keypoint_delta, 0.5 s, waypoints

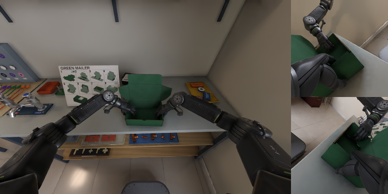R 120 577 380, 12 99 0, -99 12 6, 8, tips 13 42 104, 17 61 104, 4 64 104, -10 61 102, -23 63 91. L -118 561 388, 5 100 1, -100 5 0, 43, tips 12 -21 105, 17 -76 105, 3 -77 105, -10 -75 102, -23 -67 91. Base. Head 0 45. Camera 594, 0 71 71, 100 0 0

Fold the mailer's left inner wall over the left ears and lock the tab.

R501510500495500498511499497t501510496i500498500m500500500r500498499l500500500 L502501502499499499487503499t500495500i501500500m500500500r500500500l500501501
